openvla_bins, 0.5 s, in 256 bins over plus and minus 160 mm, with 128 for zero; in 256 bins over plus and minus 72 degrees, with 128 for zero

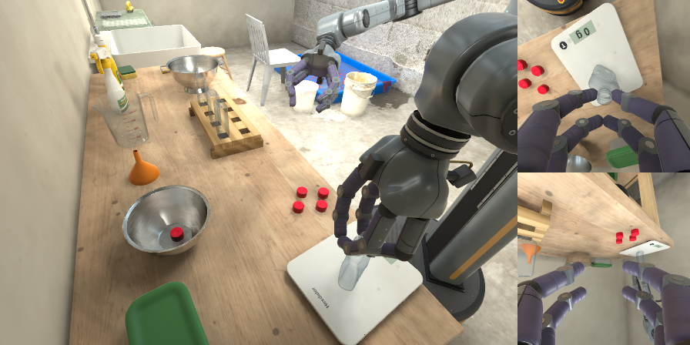R 131 -201 702, -36 89 -30, 92 27 -29, 57, tips 22 -39 176, 22 38 175, -22 38 176, -22 -38 176. L 153 101 401, -19 74 65, 6 67 -74, 18, tips 22 19 176, 22 -18 176, -22 -9 173, -22 8 173. Camera 490, 2 -75 -67

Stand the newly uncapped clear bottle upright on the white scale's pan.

128 128 128 128 128 128 98 128 128 128 128 128 128 128 128 128 128 128 128 128 130 130 128 128 128 4 129 125 127 128 131 127 128 132 126 128 124 126
